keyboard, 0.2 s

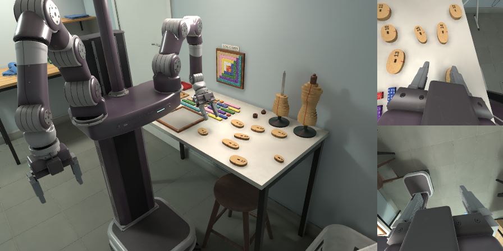R -392 508 585, 0 100 0, -74 0 -67, 94. L 79 668 1272, 31 74 -60, -90 2 -44, 54. Base. Camera 1514, -3 49 87, 100 6 0

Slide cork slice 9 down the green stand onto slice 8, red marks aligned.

L> a26 f11 s8 q1 j1
